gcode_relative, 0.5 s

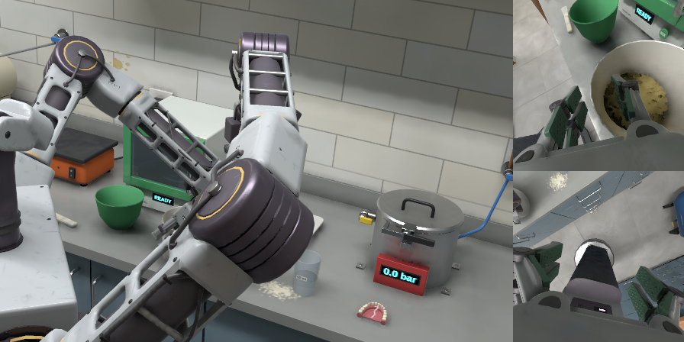R 425 64 402, 0 0 -100, 0 -100 0, 112. L 409 489 81, -34 58 -74, 87 50 0, 53. Camera 20 -925 929, 35 84 -42, 93 -35 8

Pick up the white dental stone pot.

T2 G91 G1 X-0.1 Y-0.6 Z0.2 A0.3 B-0.1 C0.0 S0.4
